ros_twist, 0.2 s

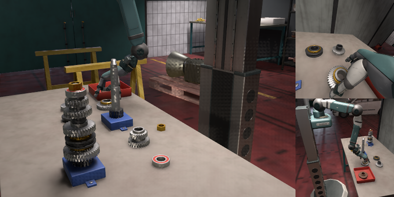R 459 -184 833, 35 22 -91, 53 -85 0, 70, tips 15 -12 123, 16 102 125, 6 44 74. Base. Camera 983 873 1201, -54 -78 -31, -82 58 -2

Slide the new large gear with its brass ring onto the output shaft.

twist: {linear: {x: 0.000, y: 0.000, z: -0.045}, angular: {x: 0.00, y: 0.00, z: 0.00}}
gripper: {position: 0.070}
thumb: {thumb_x: 0.000, thumb_y: 0.000, thumb_z: 0.000}
index: {index_x: 0.000, index_y: 0.000, index_z: 0.000}
middle: {middle_x: 0.000, middle_y: 0.000, middle_z: 0.000}
cmd_vel: {linear: {x: 0.000, y: 0.000}, angular: {z: 0.00}}
